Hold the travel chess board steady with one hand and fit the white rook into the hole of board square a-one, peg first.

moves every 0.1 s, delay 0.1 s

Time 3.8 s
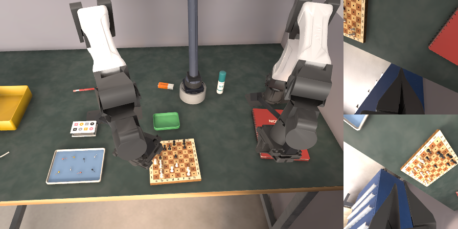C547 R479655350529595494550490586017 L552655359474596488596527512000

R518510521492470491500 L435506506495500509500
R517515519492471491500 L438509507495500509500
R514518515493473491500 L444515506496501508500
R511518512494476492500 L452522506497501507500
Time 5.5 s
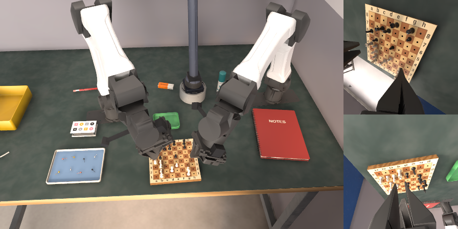C547 R488669363547588504494498600017 L513671364457588479589544505000

R500513500 L500519501499502499500
R501514500 L502518502500502498500
R500513501 L511525507503501493500
R500510501 L519533512506500489500
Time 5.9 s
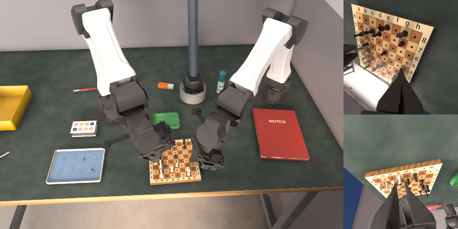C547 R488674363547588504496498600017 L514676364458588480590543503000

R500506501 L520535514506500488500
hold
L521535513
hold
R500502500500501500490
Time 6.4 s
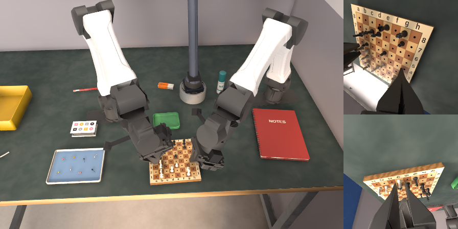C547 R488675363547588504496498600017 L514676364458588480590543503000

R500501497
R500500496499501500500
R500499495499501500497
hold
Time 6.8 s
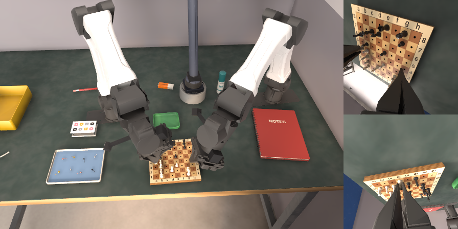C547 R488675363547588504497498600007 L514676364458588480590543503000

hold
R501496497499500500500
R501492499
R500490499499500499500
R500489498
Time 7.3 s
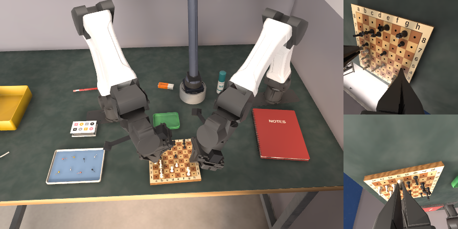C547 R488673363547588504497497600007 L514676364458588480590543503000

R501491499
hold
hold
hold
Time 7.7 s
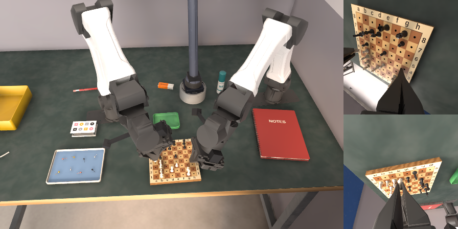C547 R488671363548588503496498600007 L514676364458588480590543503000

R501498491500500500500
R502498483501500500500
R502499477
R501500478502500499500
R501502481
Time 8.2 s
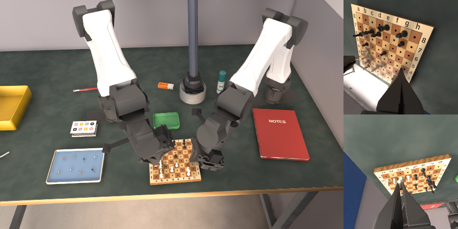C547 R488671356548588504497498600007 L513676364458588480590543503000

R501505486502500500500
R500506492
R500505497
hold
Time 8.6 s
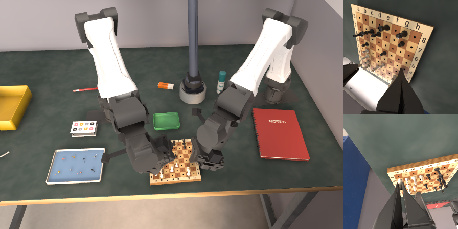C547 R489673351548588505497496600007 L514676364458588480590543503000

hold
hold
R501502498
R502503498500499499500
R502504498
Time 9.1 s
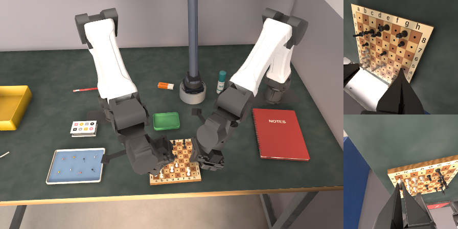C547 R489673351547588506496495600007 L513676364458588480590543503000

R501503497500500500500
R500503498
R499503499
hold
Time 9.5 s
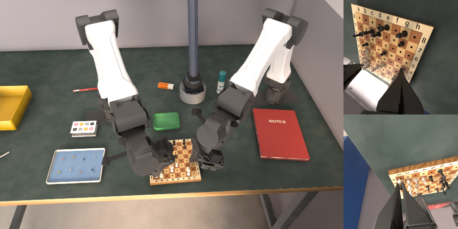C547 R489674351548588506496495600007 L514676364458588480590543503000

hold
R497504503502500502500
R494504506503500503500
R493504508504500504500
R492504509504500504500
R492504508504500504500
hold
R496505503502501501500
R499507499500501499500
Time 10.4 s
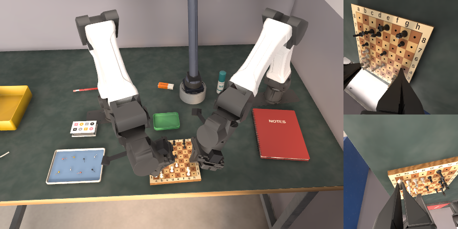C547 R489674351547588507496494600007 L513676364458588480590544503000

R496511503501501502500
R493512505502501504500
R491510505
hold
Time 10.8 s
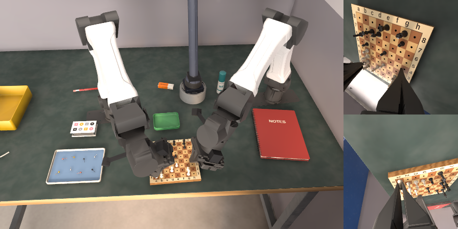C547 R489675351548588506496495600007 L513676364458588480590544503000

hold
R496506503502500502507
R499501500500500501500
R499501500500500501500
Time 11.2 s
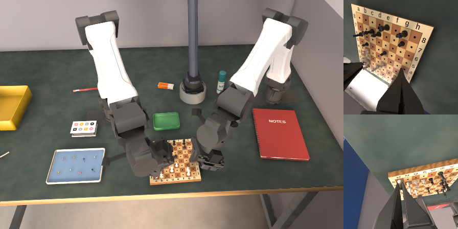C547 R489675351548587506496495600014 L513676364458588480590544503000

R498501499
R498501499
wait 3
R498492499 L511509506503500494500
R498482499 L502485500501500499500
R498472499 L500470500500500500500
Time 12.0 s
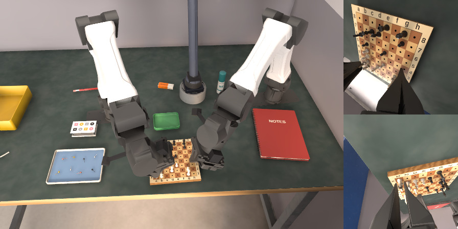C547 R489672351548588507496494600014 L514675364458589481590543504000

R496468499499500500500 L500461498
R489469498 L507459497
R482472498 L513462496
R481477499 L517472498
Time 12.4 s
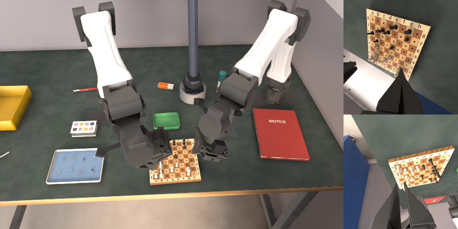C547 R485661350547588506496495600014 L517662364458589481590543503000

R486483500 L515483500
R492489500 L509491501
hold
hold
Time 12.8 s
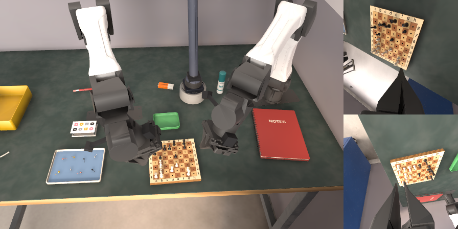C547 R481657351547588506496495600014 L521658364458589480590543503000

L501497501
hold
hold
hold
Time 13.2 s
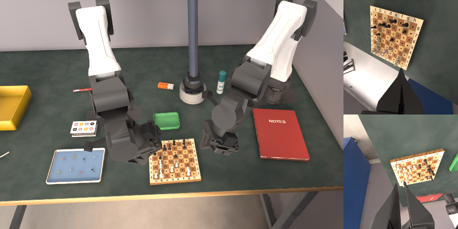C547 R481657351547588506496495600014 L521658364458589480590543503000

L501497501
hold
hold
hold
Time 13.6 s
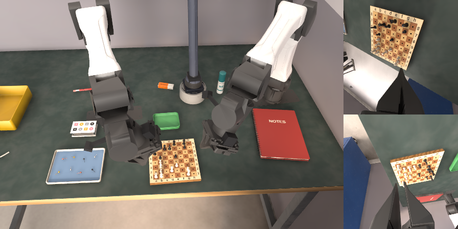C547 R481657351547588506496495600014 L521658364458589480590543503000

done
